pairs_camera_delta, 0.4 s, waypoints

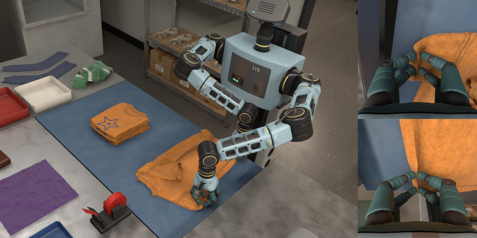R 252 155 1453, -7 80 60, -71 -46 53, 0, tips 19 -10 127, 19 6 127, -19 9 127, -19 -8 127. L 94 295 1245, -1 81 58, -89 -27 37, 7, tips 19 14 130, 19 -9 128, -19 -11 129, -19 10 129. Base. Camera 994, 7 -80 -60

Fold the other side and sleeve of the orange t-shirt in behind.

R: position x=-3 y=-1 z=+3 grip=-1 thumb thumb_x=+0 thumb_y=+20 thumb_z=-11 index index_x=+0 index_y=-28 index_z=-19 middle middle_x=+0 middle_y=-30 middle_z=-20 ring ring_x=+0 ring_y=+30 ring_z=-20 | L: position x=-3 y=+0 z=+2 grip=-7 thumb thumb_x=+0 thumb_y=-13 thumb_z=-5 index index_x=+0 index_y=+17 index_z=-8 middle middle_x=+0 middle_y=+18 middle_z=-8 ring ring_x=+0 ring_y=-18 ring_z=-8 | base forward=+0 left=+0 turn_left=+0.0
